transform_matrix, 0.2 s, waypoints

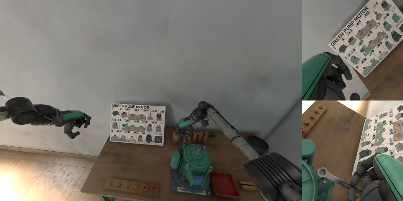R 543 -135 211, -14 -11 -98, 13 98 -13, 0, tips 18 35 106, 19 55 108, 6 45 63, -10 42 102, -29 69 108. L 388 350 371, 0 0 -100, -98 21 0, 15, tips 17 -26 106, 18 -68 108, 6 -44 74, -10 -40 66, -21 -39 59. Base. Camera 90 10 756, 83 9 -55, 11 -99 0
right matrix: -0.981 0.133 -0.139 0.543 0.149 0.983 -0.107 -0.135 0.122 -0.126 -0.985 0.211; gripper: 0.000; thumb: 0.018 0.035 0.106; index: 0.019 0.055 0.108; middle: 0.006 0.045 0.063; ring: -0.010 0.042 0.102; little: -0.029 0.069 0.108
left matrix: -0.214 -0.977 0.004 0.388 -0.977 0.214 -0.003 0.350 0.003 -0.004 -1.000 0.371; gripper: 0.015; thumb: 0.017 -0.026 0.106; index: 0.018 -0.068 0.108; middle: 0.006 -0.044 0.074; ring: -0.010 -0.040 0.066; little: -0.021 -0.039 0.059
base: 0.000 0.000 0.000

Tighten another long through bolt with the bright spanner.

right matrix: -0.981 0.134 -0.137 0.542 0.149 0.983 -0.107 -0.135 0.120 -0.126 -0.985 0.211; thumb: 0.019 0.039 0.104; index: 0.019 0.053 0.107; ring: -0.011 0.042 0.101; little: -0.029 0.068 0.108
left thumb: 0.017 -0.026 0.107; little: -0.021 -0.040 0.059
